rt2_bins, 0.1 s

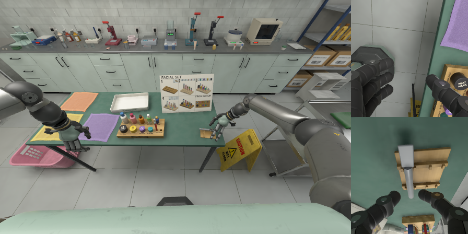R 609 -269 57, 7 53 -85, -99 13 -1, 26, tips 0 -23 145, 23 102 129, 0 21 147, -23 102 129. L 427 452 204, 0 -1 -100, 100 1 0, 48, tips 0 34 145, 23 -32 146, 0 -32 147, -23 -32 147. Base. Camera 132 -1 745, 64 -2 -77, -2 -100 0

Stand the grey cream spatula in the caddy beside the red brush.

0 128 129 123 127 128 128 202 128 128 128 128 128 128 128 128 128 128 128 128 128 128 128 128 128 128 158 128 128 128 128 128 128 128 128 128 128 128 128 128 128 128
